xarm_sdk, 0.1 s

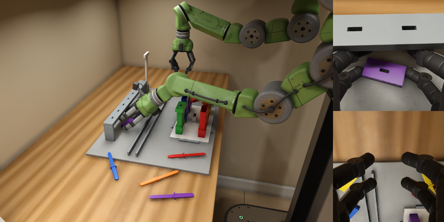R 507 -303 109, 0 0 -100, -100 0 0, 32, tips 18 -24 147, 18 24 146, -18 24 147, -18 -24 147. L 646 66 37, 77 -4 -64, -6 -100 0, 39, tips 18 29 146, 18 -26 146, -18 -41 146, -18 30 146. Base. Camera 297 865 549, 21 -85 -49, -97 -24 0
right.set_servo_cartesian([507.1, -302.8, 108.8, 180.0, 0.1, -90.0])
right.set_gripper_position(216)
right.move_thumb(18.4, -24.2, 146.7)
right.move_index(18.4, 23.9, 146.5)
right.move_middle(-18.4, 24.5, 146.6)
right.move_ring(-18.4, -24.4, 146.6)
left.set_servo_cartesian([646.2, 65.7, 36.9, -179.6, -50.4, -3.7])
left.set_gripper_position(263)
left.move_thumb(18.0, 29.1, 145.9)
left.move_index(18.4, -25.9, 145.9)
left.move_middle(-18.4, -41.4, 146.4)
left.move_ring(-18.4, 30.2, 145.9)
base.move(0.0, 0.0, 0.0)

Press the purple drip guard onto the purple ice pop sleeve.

right.set_servo_cartesian([507.9, -303.4, 108.1, 179.9, 0.1, -90.0])
right.set_gripper_position(219)
right.move_thumb(18.4, -24.1, 146.8)
right.move_index(18.4, 24.2, 146.5)
right.move_middle(-18.4, 24.1, 146.9)
right.move_ring(-18.4, -23.9, 146.9)
left.set_servo_cartesian([644.7, 63.6, 36.5, -179.8, -50.2, -4.0])
left.set_gripper_position(382)
left.move_thumb(18.0, 32.0, 146.3)
left.move_index(18.4, -41.5, 147.2)
left.move_middle(-18.4, -25.4, 145.9)
left.move_ring(-18.4, 33.0, 146.6)
base.move(-0.2, 0.0, 0.0)
